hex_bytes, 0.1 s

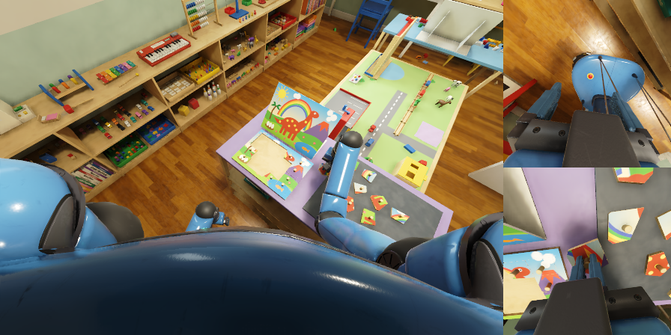R 370 733 373, 1 100 0, 79 -1 -61, 12. L -169 854 141, 0 100 0, 99 0 -11, 94. Base. Camera 1580, 0 89 46, 100 0 0

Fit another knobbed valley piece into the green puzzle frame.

75D6A97FD80C803899FED800800800800800800000800800800
